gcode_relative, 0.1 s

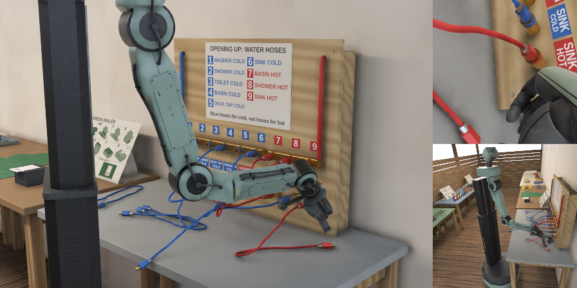R 656 150 72, 50 -14 -86, 27 96 0, 18, tips 22 30 129, 23 83 130, 8 52 89, -14 48 79. Base. Camera -115 -1353 683, 26 95 -20, 96 -26 -1

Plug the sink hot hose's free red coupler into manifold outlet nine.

G91 G1 X1.5 Y0.0 Z-6.1 A0.0 B0.0 C0.0 S18.8
